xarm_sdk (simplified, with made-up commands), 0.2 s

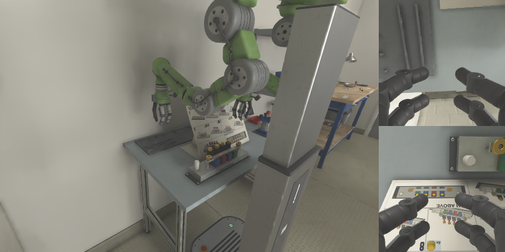R 234 -174 199, 0 1 -100, -2 100 1, 30, tips 18 -23 147, 18 23 147, -18 23 147, -18 -23 147. L 430 221 199, -1 1 -100, -100 8 1, 30, tips 19 23 147, 18 -23 147, -18 -23 146, -18 23 147. Base. Camera -320 685 551, 69 -60 -40, -64 -77 4
right.set_servo_cartesian([234.0, -173.8, 199.5, 179.6, -0.2, -178.9])
right.set_gripper_position(202)
right.move_thumb(18.4, -23.0, 146.5)
right.move_index(18.4, 23.0, 146.6)
right.move_middle(-18.4, 23.1, 146.7)
right.move_ring(-18.4, -23.4, 146.6)
left.set_servo_cartesian([430.3, 221.2, 199.3, 179.7, 0.3, -94.9])
left.set_gripper_position(199)
left.move_thumb(18.6, 22.7, 146.6)
left.move_index(18.4, -22.9, 146.6)
left.move_middle(-18.4, -22.7, 146.2)
left.move_ring(-18.4, 23.1, 146.5)
base.move(0.0, 0.0, 0.0)

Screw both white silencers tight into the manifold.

right.set_servo_cartesian([231.9, -173.7, 200.3, 179.6, -0.1, -178.8])
right.set_gripper_position(205)
right.move_thumb(18.4, -23.3, 146.6)
right.move_index(18.4, 23.4, 147.2)
right.move_middle(-18.4, 22.8, 146.6)
right.move_ring(-18.4, -23.6, 146.5)
left.set_servo_cartesian([428.2, 221.5, 200.2, 179.8, 0.3, -94.9])
left.set_gripper_position(197)
left.move_thumb(18.6, 22.2, 146.5)
left.move_index(18.4, -23.0, 146.5)
left.move_middle(-18.4, -22.4, 145.4)
left.move_ring(-18.4, 23.1, 146.6)
base.move(-32.3, 7.7, -0.1)
